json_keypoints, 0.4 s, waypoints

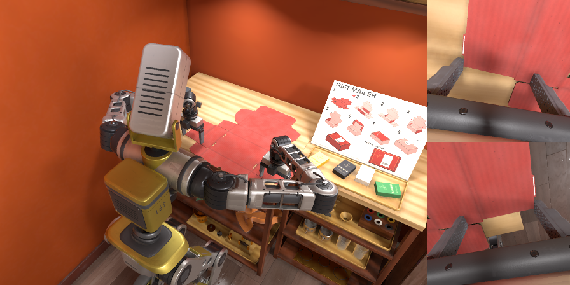R 401 -255 12, 0 5 -100, -9 -99 -5, 100. L 441 186 14, 0 -3 -100, -8 -100 3, 101. Base. Camera -462 -555 1036, 61 42 -67, 55 -83 -2
{"right": {"points": [400.3, -261.0, 132.3, 406.4, -195.3, 15.4, 395.3, -315.2, 9.6]}, "left": {"points": [441.3, 189.6, 133.7, 436.2, 125.9, 15.6, 446.3, 246.1, 12.0]}, "base": [0.0, 0.0, 0.000]}

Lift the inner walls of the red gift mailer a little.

{"right": {"points": [396.7, -258.3, 134.4, 402.5, -192.7, 17.5, 392.1, -312.1, 11.5]}, "left": {"points": [433.4, 189.1, 134.1, 427.5, 123.7, 17.1, 437.3, 243.2, 11.3]}}
